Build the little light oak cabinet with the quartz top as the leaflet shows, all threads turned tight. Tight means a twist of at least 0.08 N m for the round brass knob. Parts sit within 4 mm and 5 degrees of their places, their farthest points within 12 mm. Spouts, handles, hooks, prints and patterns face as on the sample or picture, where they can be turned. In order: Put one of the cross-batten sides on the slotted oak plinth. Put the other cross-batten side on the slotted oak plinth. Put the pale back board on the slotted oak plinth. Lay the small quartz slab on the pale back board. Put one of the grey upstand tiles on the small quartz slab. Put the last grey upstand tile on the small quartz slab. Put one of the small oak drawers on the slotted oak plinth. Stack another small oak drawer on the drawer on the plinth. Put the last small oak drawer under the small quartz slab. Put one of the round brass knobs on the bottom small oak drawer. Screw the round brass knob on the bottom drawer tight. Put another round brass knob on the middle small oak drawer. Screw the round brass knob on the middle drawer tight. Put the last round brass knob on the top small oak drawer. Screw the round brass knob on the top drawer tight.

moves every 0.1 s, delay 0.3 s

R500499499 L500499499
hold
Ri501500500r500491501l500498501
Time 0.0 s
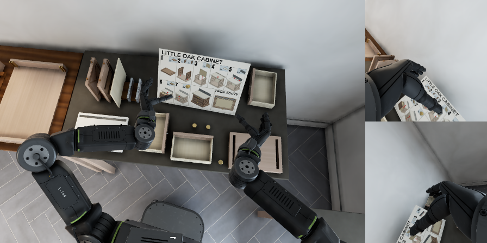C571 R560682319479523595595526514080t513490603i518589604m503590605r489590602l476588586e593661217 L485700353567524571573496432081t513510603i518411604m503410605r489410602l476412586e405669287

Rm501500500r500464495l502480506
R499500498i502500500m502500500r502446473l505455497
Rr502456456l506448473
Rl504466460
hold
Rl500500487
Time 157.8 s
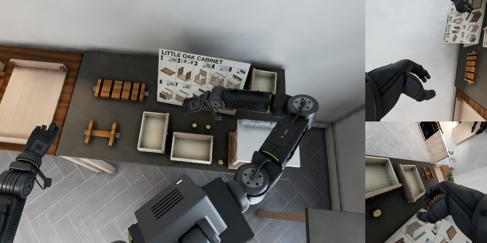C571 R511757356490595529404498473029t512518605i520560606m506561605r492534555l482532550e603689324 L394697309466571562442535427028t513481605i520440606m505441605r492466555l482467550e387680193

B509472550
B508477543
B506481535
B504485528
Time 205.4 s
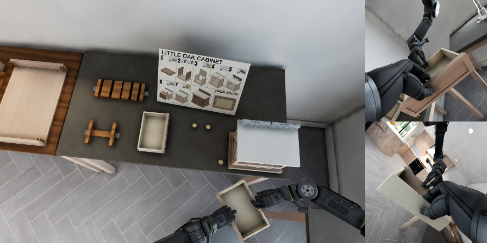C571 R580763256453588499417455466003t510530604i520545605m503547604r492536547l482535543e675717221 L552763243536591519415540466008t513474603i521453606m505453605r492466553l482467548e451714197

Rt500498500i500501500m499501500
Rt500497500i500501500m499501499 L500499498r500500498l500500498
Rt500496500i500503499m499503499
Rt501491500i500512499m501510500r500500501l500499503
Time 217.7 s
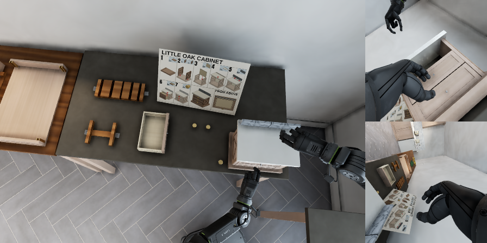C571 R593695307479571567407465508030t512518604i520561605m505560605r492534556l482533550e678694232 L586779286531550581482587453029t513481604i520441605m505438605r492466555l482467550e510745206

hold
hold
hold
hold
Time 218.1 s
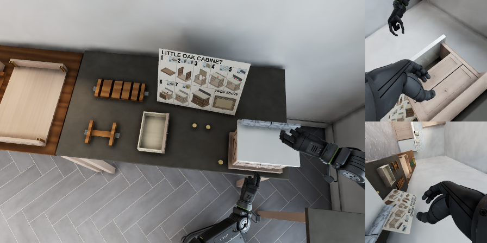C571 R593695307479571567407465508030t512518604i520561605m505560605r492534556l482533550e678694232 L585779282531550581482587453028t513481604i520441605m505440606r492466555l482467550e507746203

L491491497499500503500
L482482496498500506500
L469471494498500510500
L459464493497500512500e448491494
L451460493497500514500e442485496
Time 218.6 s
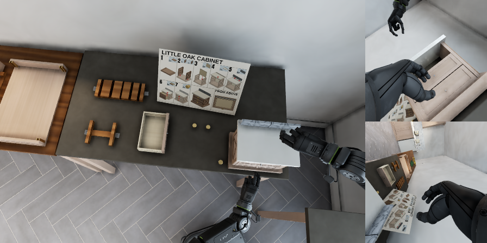C571 R593695307479571567407465508030t512518604i520561605m505560605r492534556l482533550e678694232 L585778282531550581481586453028t513481604i520441605m505440606r492466555l482467550e506746203

L447460494497500515500e441478499
L446463495497500515500e443472500
L445465496497500515500e445465501
L444466498497500514500e446460501
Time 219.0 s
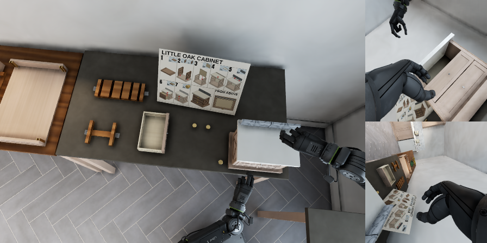C571 R593695307479571567407465508030t512518604i520561605m505560605r492534556l482533550e678694232 L572768280523557579470581450028t513481604i520441605m505440606r492466555l482467550e489744200

L442466499497500514500
L442466499496500513500
L442465499496500513500
L443465499497500513500e458448489
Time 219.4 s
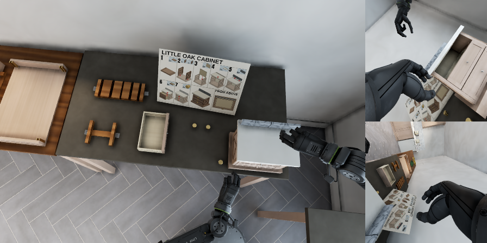C571 R593695307479571567407465508030t512518604i520561605m505560605r492534556l482533550e678694232 L553755279513563576456573447028t513481604i520441605m505440606r492466555l482467550e470733200

L443465499497500512500e461447485
L444464497498500511500e465447480
L444463496497500510500
L445462494498500510500
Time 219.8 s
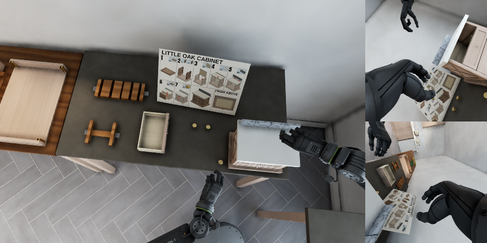C571 R593695307479571567407465508030t512518604i520561605m505560605r492534556l482533550e678694232 L533744279503568573445562444028t513481604i520441605m505440606r492466555l482467550e453717198

L446462493498499509500
L447462491498500508500
L447462490498500508500
L447461488498500507500
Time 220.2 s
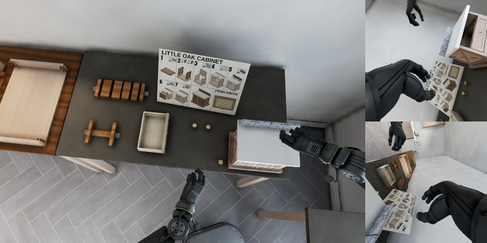C571 R593695307479571567407465508030t512518604i520561605m505560605r492534556l482533550e678694232 L514732278494570571438553443028t513481604i520441605m505440606r492466555l482467550e442699190

L448461487498499507500
L448461486498499506500
L448461485498500506500
L449461484498500506500
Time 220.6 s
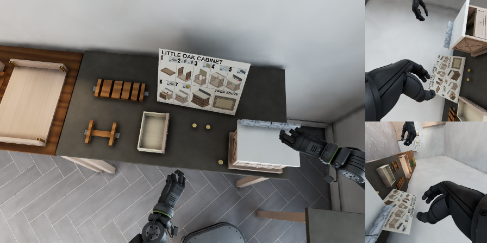C571 R592695307479571567407465508030t512518604i520561605m505560605r492534556l482533550e678694232 L498720275488570570433546442028t513481604i520441605m505440606r492466555l482467550e436685176

L452461484499500505500
L459466485499500504500
L468473487499500503500
L481484491
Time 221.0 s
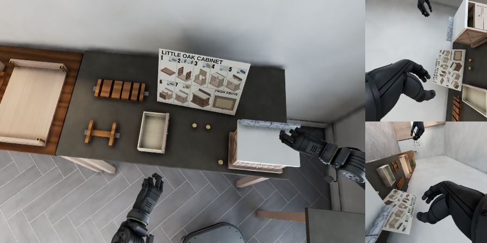C571 R592695307479571567407465508030t512518604i520561605m505560605r492534556l482533550e678694232 L477705270482571568430539440028t513481604i520441605m505440606r492466555l482467550e435676161

hold
hold
hold
hold
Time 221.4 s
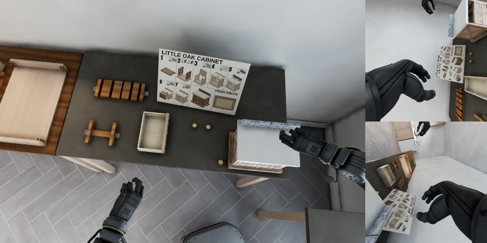C571 R592695306479571567407465508030t512518604i520561605m505560605r492534556l482533550e678694232 L465696266479571567429536440028t513481604i520441605m505440606r492466555l482467550e436677152

hold
hold
hold
L501500499
hold
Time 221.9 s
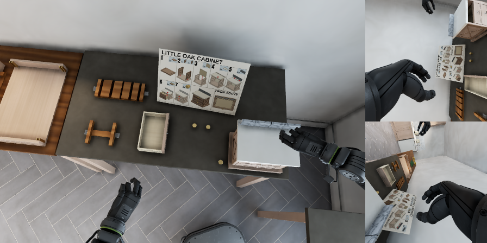C571 R592695307479571567407465508030t512518604i520561605m505560605r492534556l482533550e678694232 L464695266478571567428535440028t513481604i520441605m505440606r492466555l482467550e436677152

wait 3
L500499499 B503504499
B508511496
B514519493
B519527491
B524534489
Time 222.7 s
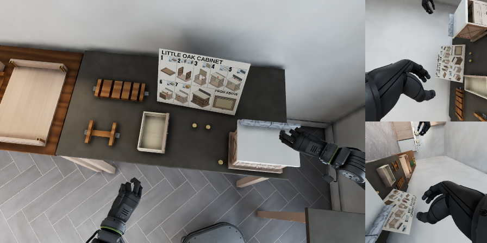C571 R592695307479571567407465508030t512518604i520561605m505560605r492534556l482533550e678694232 L464695266478571567428535440028t513481604i520441605m505440606r492466555l482467550e435677152

B528541487
B533547485
B536552483
B539555481
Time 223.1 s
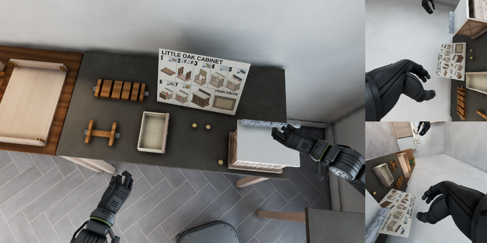C571 R584695310480571568407465510030t512518604i520561605m505560605r492534556l482533550e667695234 L455695272480571568427535442028t513481604i520441605m505440606r492466555l482467550e423677159

B541557480
B542559480
B543560480
B542559481
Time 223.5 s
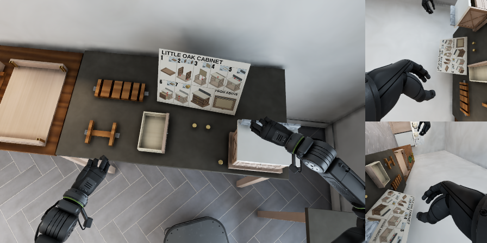C571 R567695317484571569408465514030t512518604i520561605m505560605r492534556l482533550e647694236 L436695285483571569424535445028t513481604i520441605m505440606r492466555l482467550e399676174

B541557481
B539555482
B536551483
B532546485
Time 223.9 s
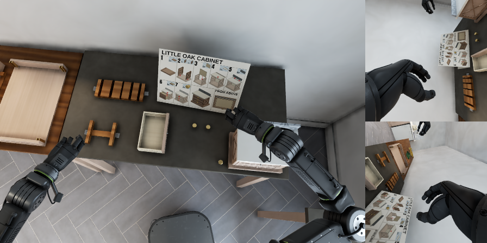C571 R547695326488571570408465520030t512518604i520561605m505560605r492534556l482533550e622694241 L414695302487571569421535449028t513481604i520441605m505440606r492466555l482467550e372677193

B528540486
B524534488
B519526491
B513519494
